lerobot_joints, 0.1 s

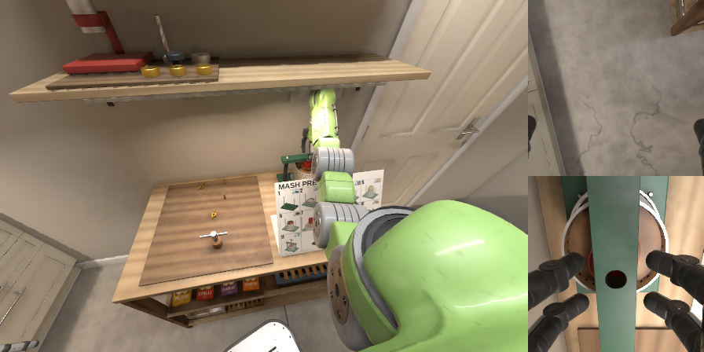R joints 34 61 28 20 127 139 -70, 593 -545 1055, 0 0 -100, -95 30 0, 45, tips 19 -31 147, 18 31 147, -18 30 147, -18 -31 147. L joints 50 -4 61 67 135 141 139, 421 538 957, 27 6 -96, -49 -85 -19, 126, tips 18 74 147, 18 -74 147, -18 -74 147, -18 74 147. Torso joints 708. Base. Head -28 44. Camera 107 -40 1559, 63 -34 -70, -47 -88 0
{"right_j1.pos": 34.3, "right_j2.pos": 60.8, "right_j3.pos": 27.7, "right_j4.pos": 20.3, "right_j5.pos": 126.8, "right_j6.pos": 139.3, "right_j7.pos": -70.1, "right_grip.pos": 36, "right_thumb_x.pos": 18.6, "right_thumb_y.pos": -30.9, "right_thumb_z.pos": 146.6, "right_index_x.pos": 18.4, "right_index_y.pos": 30.5, "right_index_z.pos": 146.6, "right_middle_x.pos": -18.4, "right_middle_y.pos": 30.4, "right_middle_z.pos": 146.7, "right_ring_x.pos": -18.4, "right_ring_y.pos": -30.7, "right_ring_z.pos": 146.5, "left_j1.pos": 50.2, "left_j2.pos": -4.2, "left_j3.pos": 60.5, "left_j4.pos": 66.5, "left_j5.pos": 135.3, "left_j6.pos": 141.3, "left_j7.pos": 138.6, "left_grip.pos": 100, "left_thumb_x.pos": 18.4, "left_thumb_y.pos": 74.0, "left_thumb_z.pos": 146.6, "left_index_x.pos": 18.4, "left_index_y.pos": -74.1, "left_index_z.pos": 146.5, "left_middle_x.pos": -18.4, "left_middle_y.pos": -74.1, "left_middle_z.pos": 146.5, "left_ring_x.pos": -18.4, "left_ring_y.pos": 74.1, "left_ring_z.pos": 146.5, "t1.pos": 708.3, "forward.pos": 0.0, "left.pos": 0.0, "turn_left.pos": 0.0, "pan.pos": -28.1, "tilt.pos": 44.1}

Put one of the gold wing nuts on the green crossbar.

{"right_j1.pos": 34.3, "right_j2.pos": 58.4, "right_j3.pos": 33.2, "right_j4.pos": 20.3, "right_j5.pos": 125.6, "right_j6.pos": 141.6, "right_j7.pos": -72.7, "right_grip.pos": 36, "right_thumb_x.pos": 18.5, "right_thumb_y.pos": -31.2, "right_thumb_z.pos": 146.7, "right_index_x.pos": 18.4, "right_index_y.pos": 30.2, "right_index_z.pos": 146.4, "right_middle_x.pos": -18.4, "right_middle_y.pos": 30.1, "right_middle_z.pos": 146.5, "right_ring_x.pos": -18.4, "right_ring_y.pos": -31.3, "right_ring_z.pos": 146.7, "left_j1.pos": 50.3, "left_j2.pos": -4.2, "left_j3.pos": 60.6, "left_j4.pos": 66.5, "left_j5.pos": 135.3, "left_j6.pos": 141.3, "left_j7.pos": 138.5, "left_grip.pos": 100, "left_thumb_x.pos": 18.4, "left_thumb_y.pos": 74.0, "left_thumb_z.pos": 146.6, "left_index_x.pos": 18.4, "left_index_y.pos": -74.1, "left_index_z.pos": 146.5, "left_middle_x.pos": -18.4, "left_middle_y.pos": -74.1, "left_middle_z.pos": 146.5, "left_ring_x.pos": -18.4, "left_ring_y.pos": 74.1, "left_ring_z.pos": 146.5, "t1.pos": 708.2, "forward.pos": 0.1, "left.pos": 0.1, "turn_left.pos": 0.0, "pan.pos": -28.0, "tilt.pos": 44.1}
